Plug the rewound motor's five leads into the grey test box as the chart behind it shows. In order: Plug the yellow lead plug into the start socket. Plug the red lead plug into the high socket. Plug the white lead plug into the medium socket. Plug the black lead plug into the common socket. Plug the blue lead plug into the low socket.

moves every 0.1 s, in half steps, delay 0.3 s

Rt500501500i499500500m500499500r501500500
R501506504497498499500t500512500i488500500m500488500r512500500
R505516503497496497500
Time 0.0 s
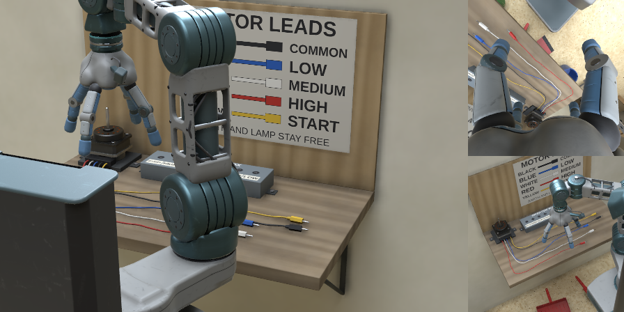C522 R446629595500600500408500538160t500407658i593500658m500593658r407500658e490573540

R509522503494494494500t500511500i489500500m500489500r511500500e491500505
R518522503493492492500t500510499i490500499m500490499r510500499e476498510
R518520503492490490500t500511500i489500500m500489500r511500500e459498522
R520520502492490490500t500511500i489500500m500489500r511500500e446500535
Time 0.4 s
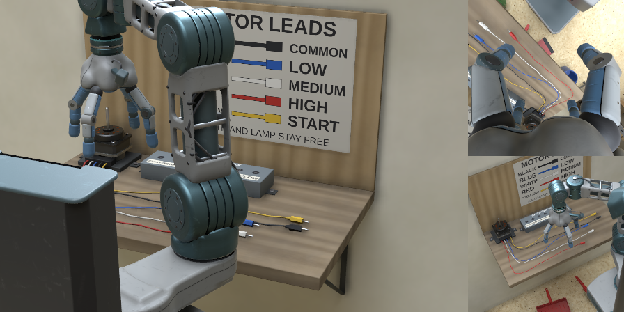C522 R447631595501600498407502537146t500418658i583500658m500583658r417500658e490573541

R532526502492488488500t500512500i489500500m500489500r511500500e430502551
R552540497490482482500t500511500i489500500m500489500r511500500e420502558
R577550497484478478500t500511500i489500500m500489500r511500500e422504558
R590552499481478475500t500512500i489500500m500489500r511500500e439504552
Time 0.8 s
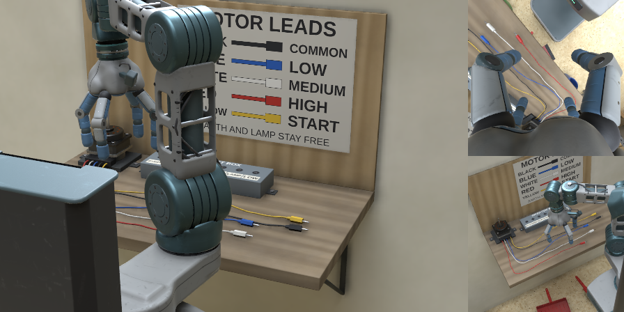C522 R450634597506599491405508531122t500430658i571500658m500571658r429500658e485573542

R588544504482482477500t500512500i489500500m500489500r511500500e467506540
R588538511485484480500t500512500i489500500m500489500r511500500e485506537
R589534515485484482500t500512500i488500500m500488500r512500500
R587530513486484484500t500512500i488500500m500488500r512500500
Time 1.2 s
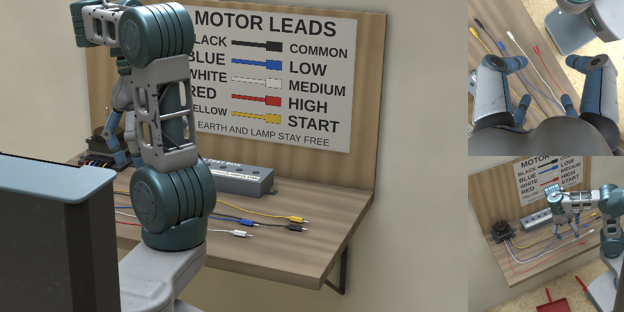C522 R466643598519597482404522516095t500445658i559500658m500559658r441500658e474573552

R586528511487484485500t500513500i487500500m500487500r513500500
R587526513487486485500t500513500i487500500m500487500r513500500
R587526513489486485500t500513500i487500500m500487500r513500500
R587526515489486485500t500506500i487500500m500487500r513500500
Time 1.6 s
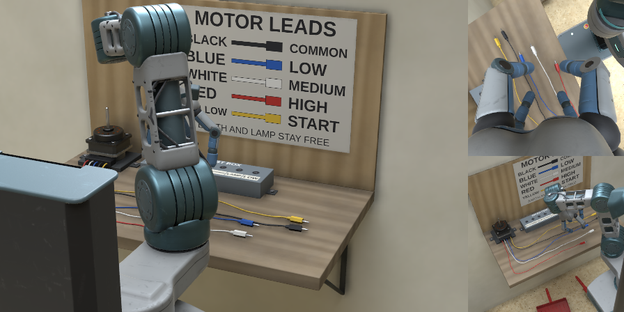C522 R484649601532591475406534502067t500459658i546500658m500546658r454500658e473574558

R589526513487484485500t500505499i494500499m500494499r506500499
R589528515487484485500i493500499m500493499r507500499
R587530513487484485500t500505499i495500498m500495498r505500498
R587532513486482484500t500510496i485500494m500485494r515500494
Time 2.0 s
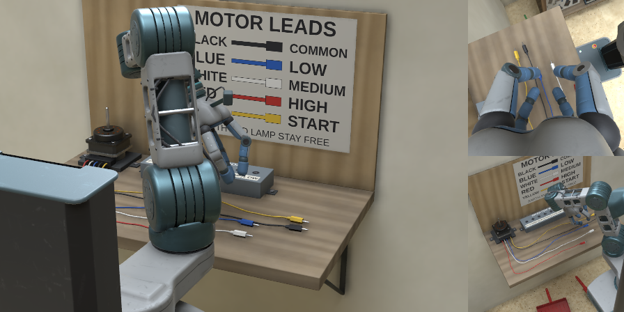C522 R503655603544585470410543489040t500472658i531500658m500531658r469500658e474577565

R580534513484480484500t500503499i495500498m500495498r505500498
R571536512484480484500t500508496i486500494m500486494r514500494
R562538509486482484500t500494502i506500503m500506503r494500503
R547538508486482484500t500494503
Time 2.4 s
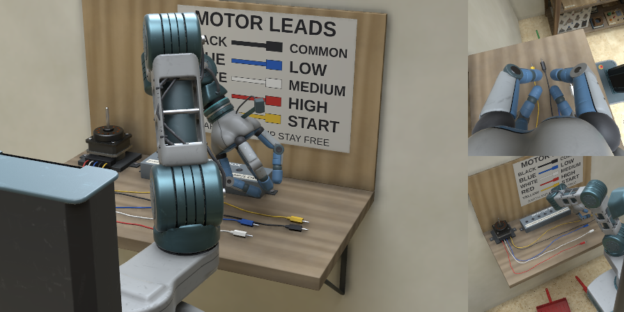C522 R522661606556576467417549473023t500480655i521500655m500521655r479500655e478581573

R532534506489486487500
R516526503494492494500
R507516502
hold
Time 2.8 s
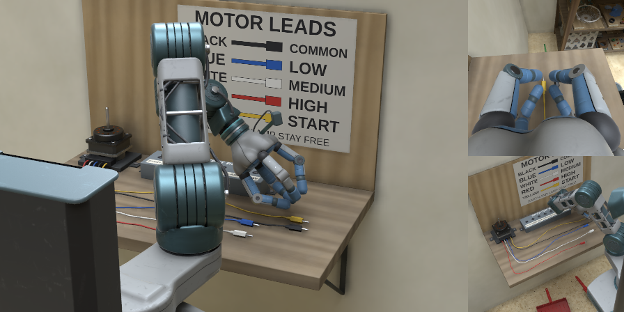C522 R534669608568565466427554457028t500476657i523500656m500523656r477500656e479586582

hold
hold
R500514500500498500500t500506500i496500501m500496501r504500501
R500526500
R500526500t500506499
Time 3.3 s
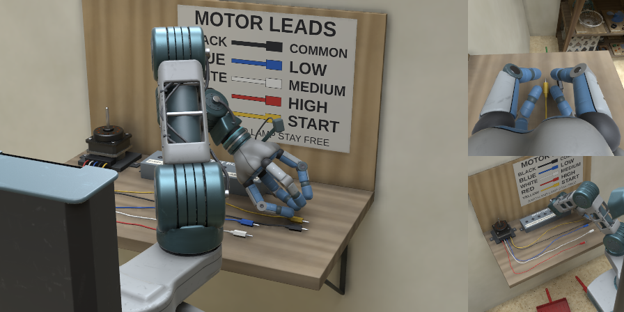C522 R536672608570563467429554455032t500474658i525500657m500525657r475500657e479589585

R500520500t500506500i495500500m500495500r505500500
Rt500506500i494500500m500494500r506500500
R500504500i494500500m500494500r506500500
Rt500506500i494500500m500494500r506500500
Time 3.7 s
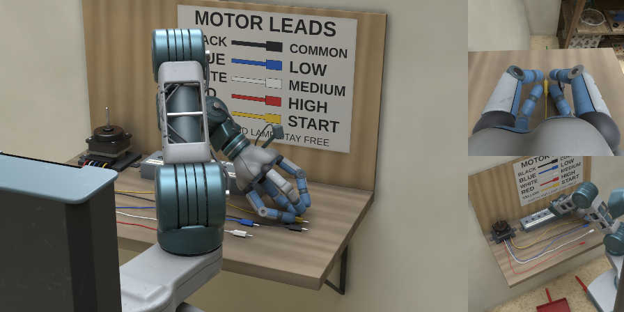C522 R536676608570563467430554454023t500480658i522500658m500522658r478500658e479590586

R500502500t500506499i494500499m500493499r507500499
Rt500506500i494500500m500492499r507500499
Rt500505500i494500500m500492499r508500499
Rt500505500i494500500m500491498r509500498
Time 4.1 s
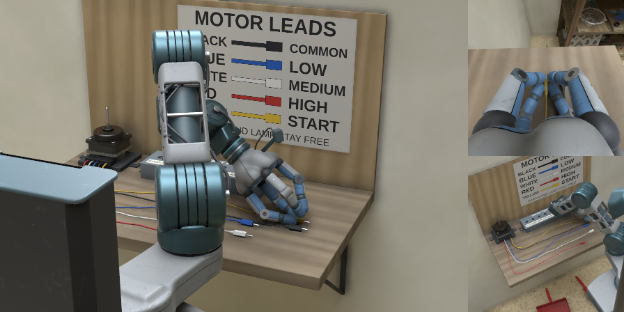C522 R536677608570563467430555454014t500485658i517500658m500518658r482500658e479591586

R502504499i493500499m500489498r510500498
R502506499t500504498i495500497m500491496r508500496
Rt500507496i491500495m500487494r512500494
R504504499500500500500t500507497i490500495r513500494
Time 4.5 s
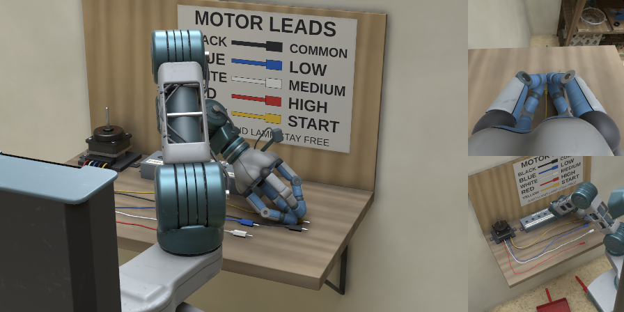C522 R535677608570563468430555454006t500491659i512500659m500516661r484500660e479591586

R504500499t500506497i491500496
R504492499t500505497
R503486501i492500496
R504478511502500506500
R508472523506500511500
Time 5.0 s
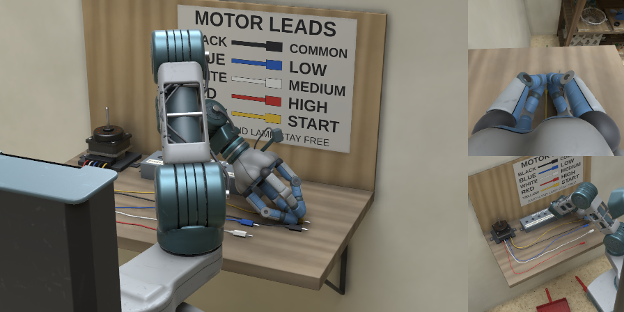C522 R535677608570563468430555454004t500492659i512500659m500515660r484500660e479591586

R510460537511502520500i493500496
R506450551513502527500t500505497
R498446558516500530500t500504497
R488452559516500530500i493500496
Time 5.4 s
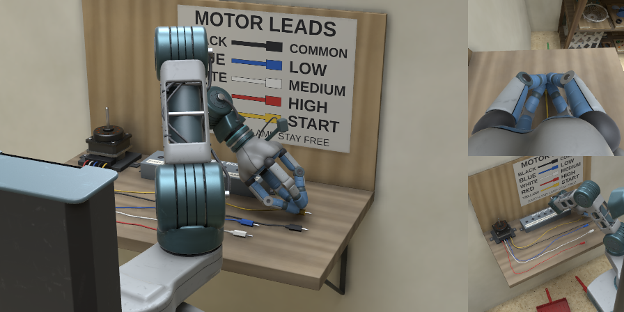C522 R536673611568567469428553455002t500492658i511500659m500513659r486500660e481589584

R477458558516500530500i494500496
R467466558517502532500t500504498
R457470554517502532500e496496506
R453474556516502530500i494500497e489498510
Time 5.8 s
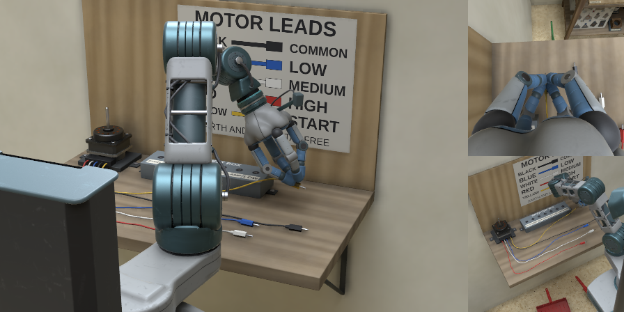C522 R535662624549584478416539462003t500491658i512500659m500513659r486500660e485586582

R446478558516500530500t500503498e492498507
R441484556517500532500i495500497
R441488549516502530500
R441490545516502528500
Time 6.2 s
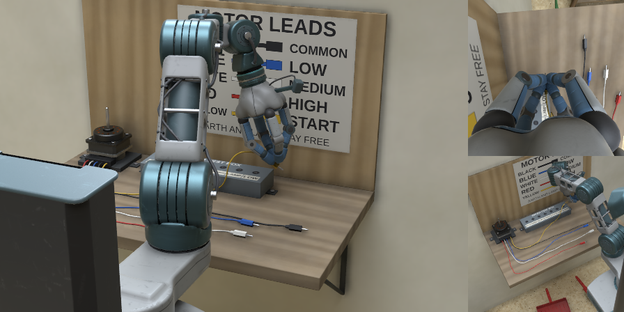C522 R524656637528595488408522467003t500491658i512500658m500513659r486500660e484586584

R441494543513500527500
R439496537514500529500
R438500535516502528500
R432506535517502532500t500503498
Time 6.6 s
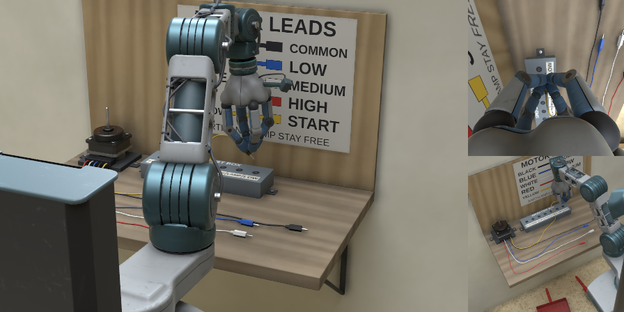C522 R511654647507600498405506469003t500491657i512500658m500513659r486500660e488584580

R424510538518502536500t500502498i496500497
R423516536516502537500
R425518534516502537500i496500498
R426520531516500537500i496500498
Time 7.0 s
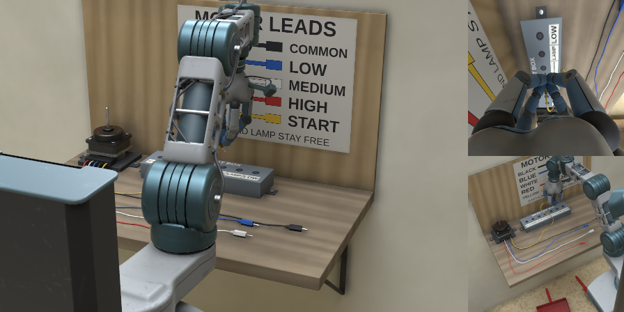C522 R496654656488599508405491469003t500491657i512500658m500513659r487500660e493585581

R431520527516500537500
R437522525516502537500
R442524523518502536500t500502499
R449526519517502532500
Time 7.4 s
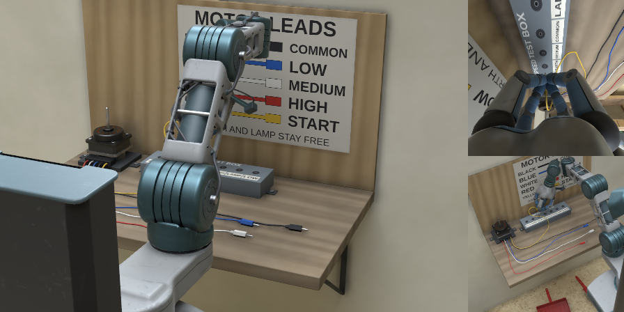C522 R480657663465592519410473467003t500491657i512500657m500513659r487500660e496589585

R459524516513502527500
R472518511508502516500
R483512506503502509500
R490506501
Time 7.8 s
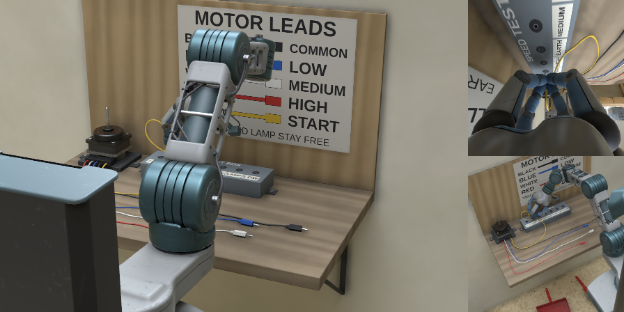C522 R468662668446578530418457464003t500491657i512500657m500513659r487500660e498590586

hold
hold
R500500500
R501504502499500504500
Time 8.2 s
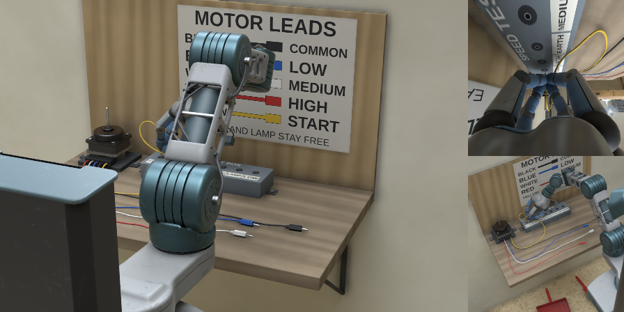C522 R465664670441574532420453463003t500491657i512500657m500513659r487500660e498592587

R502508506499500511500
R504510505499500511500
R503510501500500506500t500506498i491500496m500486493r514500493
R500508500t500517490i474500483m500470480r531500480
R500508500t500528481i460500468m500456465r544500464
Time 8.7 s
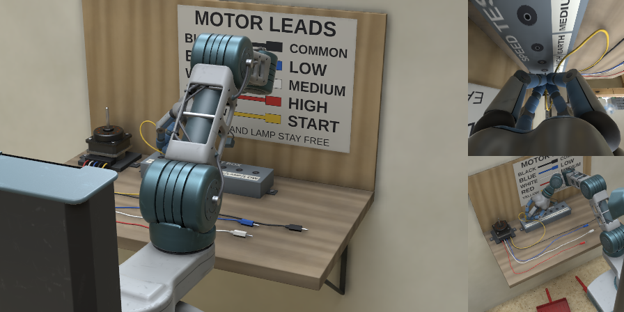C522 R465664670439572532422450463003t500491657i512500657m500513659r487500660e499594589

R500508500t500530478i457500463m500453459r547500459
R500508500i457500464r547500459
R502508499
R502508499
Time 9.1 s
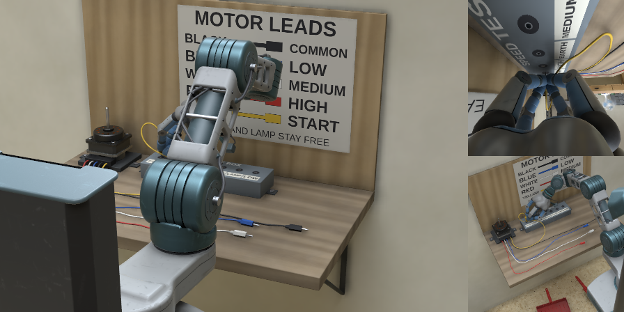C522 R465666671436570532423447463000t500493656i510500656m500512659r487500659e501595590

R502510499t500529479i457500463
Ri456500463
R500500500500500500500
hold
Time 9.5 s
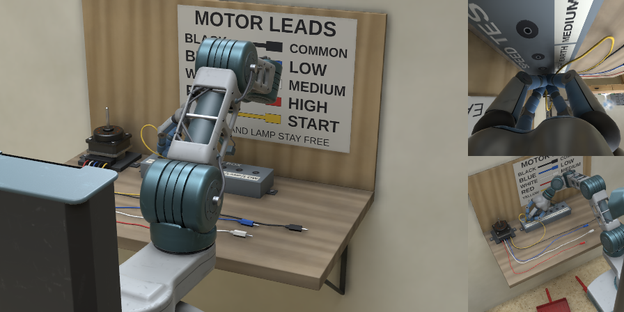C522 R465668671436570532423447463000t500494655i510500657m500512659r487500659e501596590

Rt500530478i455500462
hold
hold
Ri455500461
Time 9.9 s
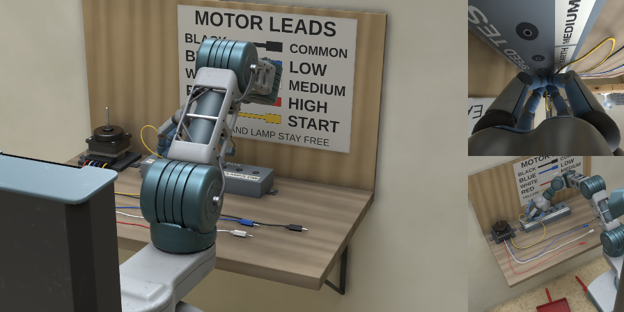C522 R465668671436570532424447463000t500494656i510500658m500512659r487500659e501596590

R502500499
R500496500495500491500t500523483i462500469m500460467r541500467
R498492501489500480500t500504493i484500487m500482485r519500485
R495488504484502472500t500486500i508500498m500506497r495500496
R495486504483502468500t500483501i514500499m500513498r488500498
R493484504482500466500t500484503i513500501m500514499r487500499
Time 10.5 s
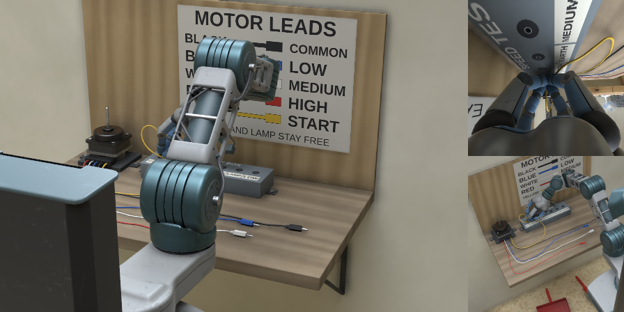C522 R465668671438572531422448464000t500495657i510500658m500512659r487500659e500596590

R489488504482500466500m500513501r488500501
R485496507482502466500m500505501r496500501
R485498507482500466500m500500501
R486500509482500466500m500498500r502500500
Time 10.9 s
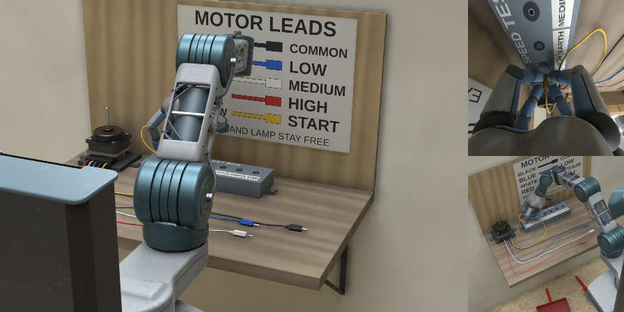C522 R464665671459589520411465470027t500477657i522500657m500524657r477500657e491594592

R486502509482500464500i501500500m500498500
R487502506485500467500r501500500
R490500508489500472500
R494498506491502478500e446526516
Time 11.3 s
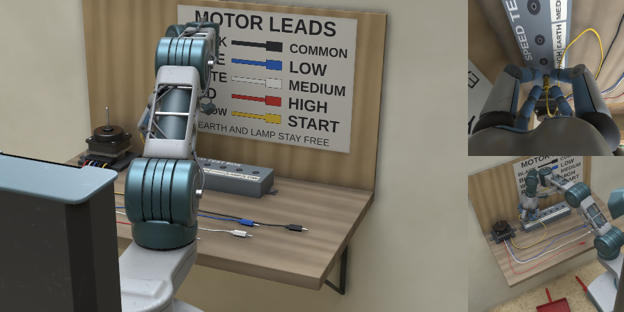C522 R463665672482598508405484474031t500475658i524500657m500526657r475500657e481597597

R492500503494500487500
hold
hold
hold
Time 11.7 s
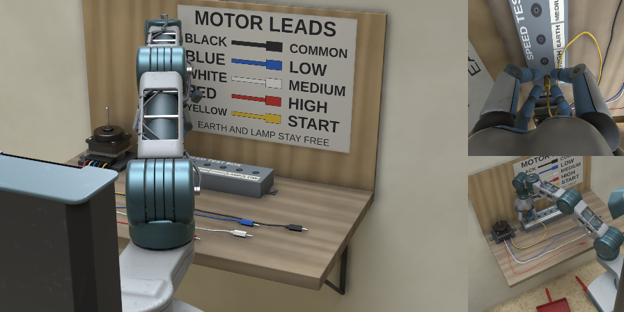C522 R461665673499600500403499476030t500475658i525500657m500525657r475500657e470602601

hold
R498500501500500500500
Rt500502500i499500500m500499500r501500500
R500500500t500506500i495500500m500495500r505500500
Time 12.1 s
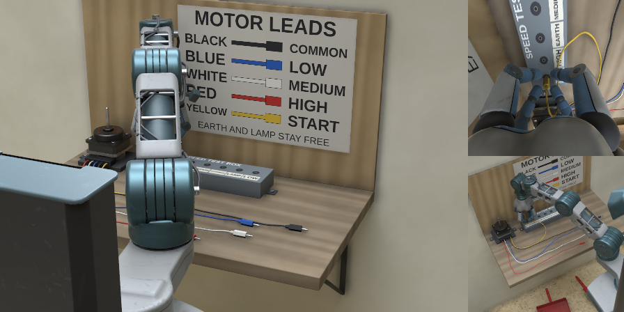C522 R461666673500600499403500475030t500475658i525500657m500525657r475500657e468603602

hold
Rt500506500i495500500m500495500r505500500
Rt500506500i495500500m500495500r505500500
Rt500506500i495500500m500495500r505500500
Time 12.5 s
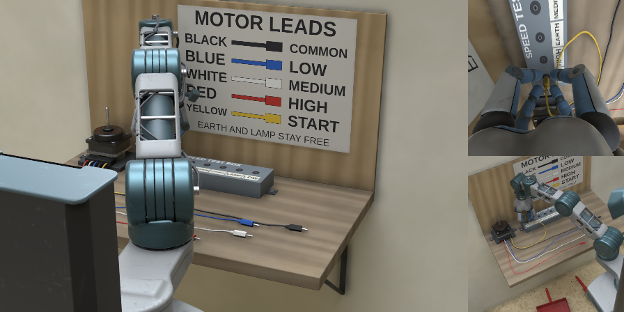C522 R461666673500600499403500475025t500479658i522500657m500523657r478500658e467603602

Rt500506500i495500500m500495500r505500500
Rt500506500i495500500m500495500r505500500
Ri495500500m500497500r505500500
Rt500500499i495500500m500500499r500500499
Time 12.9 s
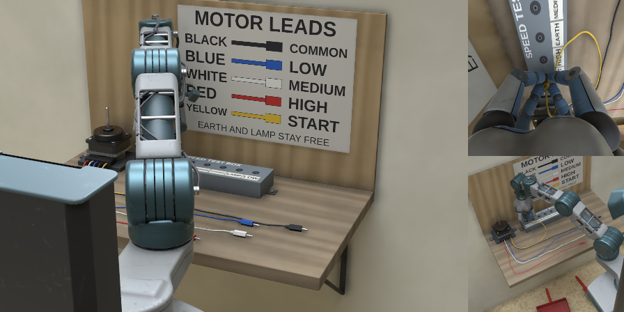C522 R461666673500600499403500475012t500486658i517500657m500517658r483500658e467603602

Ri497500500m500500499r500500499
Rt500515492i482500489m500479489r520500489
Rt500526485i468500477m500465477r535500477
Ri469500476m500466477r534500477
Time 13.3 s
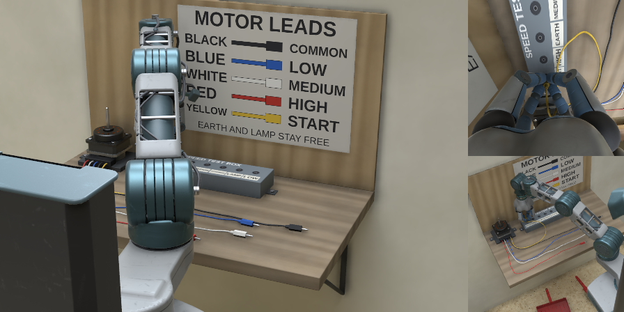C522 R461665673500600499403500475010t500488658i513500658m500517658r485500658e467603602

Ri470500477
Ri470500478
hold
hold
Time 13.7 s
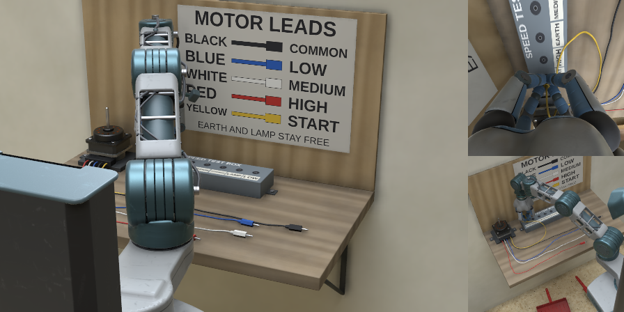C522 R461666673500600499403500475005t500491657i511500657m500515657r487500657e467603602

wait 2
R500500500
R500502500
R499508498
R499512498
R500516500t500525483i467500474m500463473r536500473
R500518500t500528481i463500470m500459469r540500469
R500522500t500530478i460500465m500456464r543500464
R500522500
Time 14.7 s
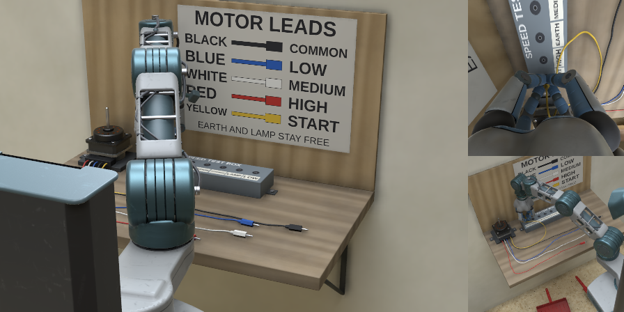C522 R461666673500600500403500475005t500491657i511500657m500515657r487500657e468602601

hold
hold
R500506500t500528479i462500466m500457465r541500465
R500500500t500517487i473500479m500469478r529500478
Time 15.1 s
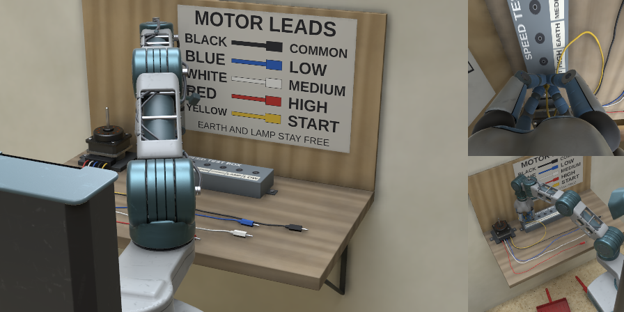C522 R461668673500600500403500475004t500491657i510500657m500515657r487500657e468603601

R500498500t500497497i497500495m500493494r506500494
R500494500t500485501i514500501m500509500r489500500
R501482497t500483501i516500501m500512500r487500500
R501466491t500484502i516500502m500513501r486500501
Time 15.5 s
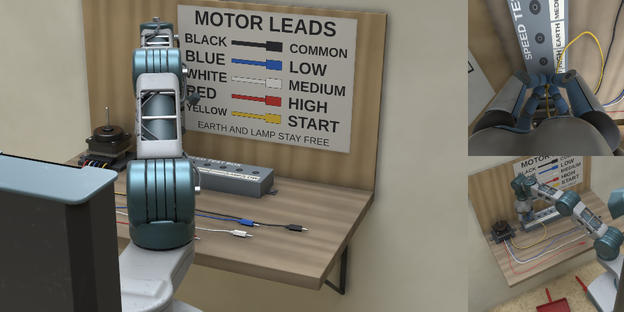C522 R461667673500600500403500475005t500491657i510500657m500515657r487500657e468603602

R505450477t500494501i508500501m500507501r493500501
R510438461t500500501i502500501m500502501r498500501
R516440440t500502500i499500500m500499500
R518454427r502500500
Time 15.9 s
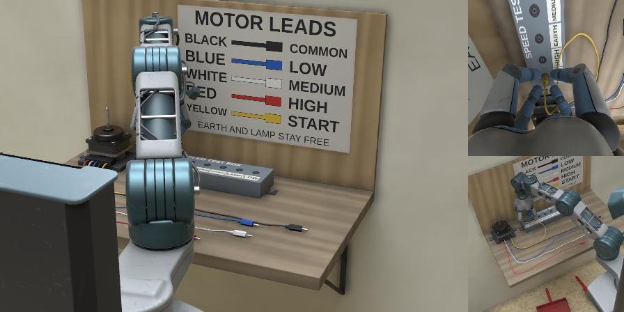C522 R461663672500600500403500475034t500473657i526500657m500526657r474500657e468602601

R518470422500500494500i499500500e499436427
R518482422500500487500m500499500r501500500
R513492420499502479500
R518500414501502470500
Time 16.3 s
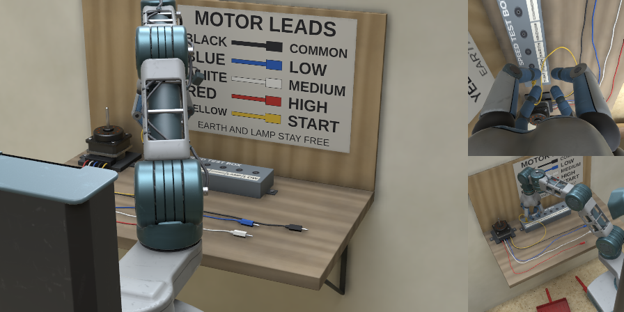C522 R465652659501600500403501475033t500475657i526500658m500526657r474500657e472590589

R518506408499502466500
R516510404497504465500
R520516407493504466500
R518522410491504467500
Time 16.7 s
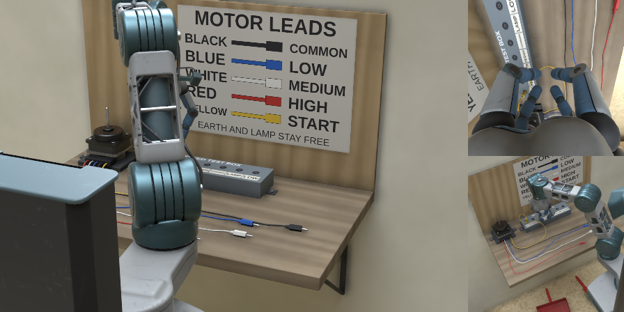C522 R469650642516599502404516476032t500475657i526500658m500526658r475500657e467579574

R518524410488506470500
R519526411484506472500
R517530418481506475500
R515534423479506475500
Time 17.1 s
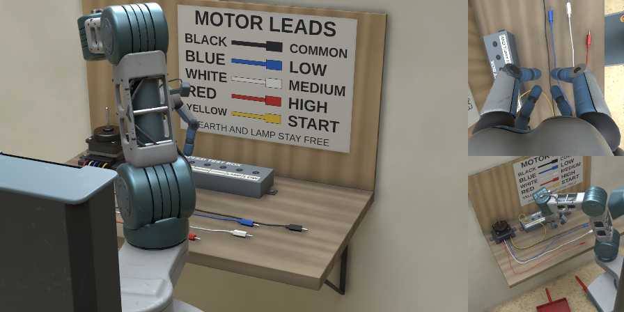C522 R474653622538593498410537478032t500475657i526500658m500525658r475500657e463575563

R515534430475506477500
R513536437472504480500
R512536448471504482500
R510536454471504482500
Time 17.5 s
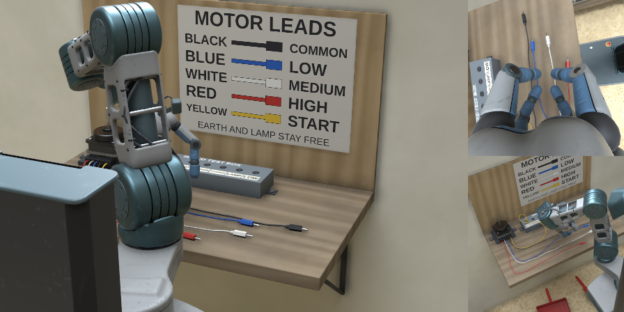C522 R478659604554583485417550476032t500475657i526500658m500525658r475500657e460574560

R508536466472502484500
R504534475475500487500
R503528484483500493500
R503522491492502496500
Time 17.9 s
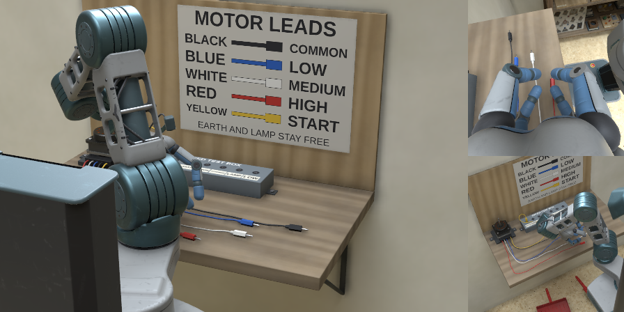C522 R481666593564570467423555467032t500475657i526500658m500525658r475500657e453577567

R501512496
hold
R500500500
hold
